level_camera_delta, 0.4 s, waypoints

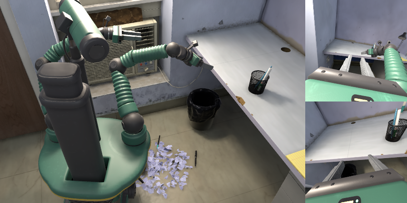R 282 874 1259, 73 57 37, 46 0 -89, 88. L -86 752 1347, 98 18 10, 10 0 -99, 32. Camera 1628, -1 68 74, 100 1 0

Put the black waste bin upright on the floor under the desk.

R467629521501504507500 L500500500500500500500
